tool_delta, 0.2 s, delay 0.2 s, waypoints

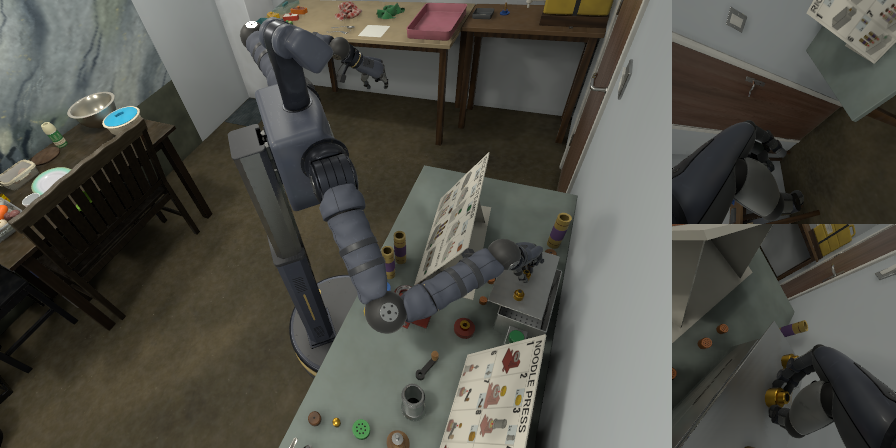R 382 970 610, 35 92 -19, 47 0 88, 17, tips 15 27 124, 25 60 126, 6 59 125, -10 43 56, -22 42 51. L 36 791 1387, 11 91 40, -96 0 27, 32, tips 15 -15 124, 15 -79 126, 6 -43 74, -10 -41 66, -22 -39 59. Base. Camera 1963, -12 74 66, 99 15 0

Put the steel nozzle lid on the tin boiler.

R491511542500500500485t501522493i497488496m499488494r500500500l501500500 L500500500500500500499t501500500i500500500m500500500r500500500l500500500 B500500500
